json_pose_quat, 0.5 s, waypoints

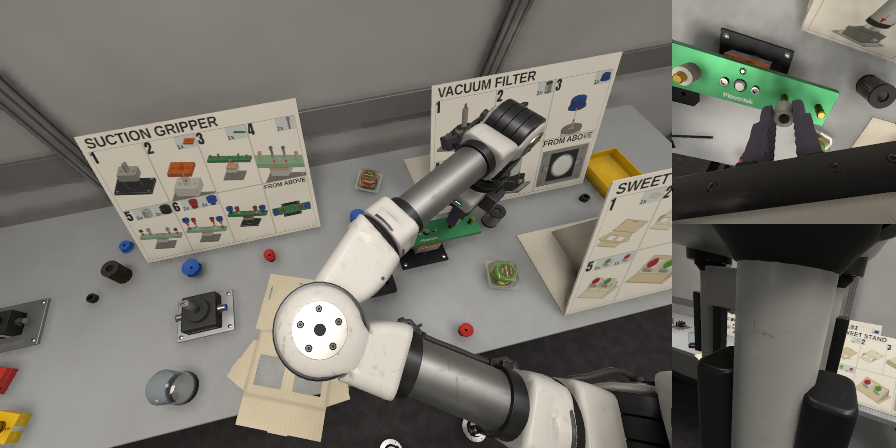R 610 4 128, -1 1 -100, 49 -87 -1, 19. Base. Camera 356 293 655, 49 -8 -87, -22 -97 -4
{"arm": {"position": [0.610, 0.004, 0.128], "rotation": [0.007, -0.967, -0.256, 0.001], "gripper": 0.019}, "base": [0.000, 0.000, 0.000]}

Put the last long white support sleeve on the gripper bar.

{"arm": {"position": [0.610, 0.004, 0.104], "gripper": 0.000}}
